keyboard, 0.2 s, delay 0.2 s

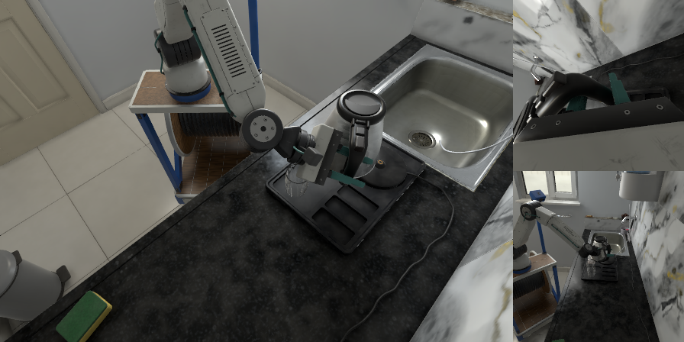R 196 473 330, 92 34 -21, -37 52 -77, 38. Camera 711, -3 81 58, 100 4 0

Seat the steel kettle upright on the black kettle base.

> d44 f9 w14 q3 x38
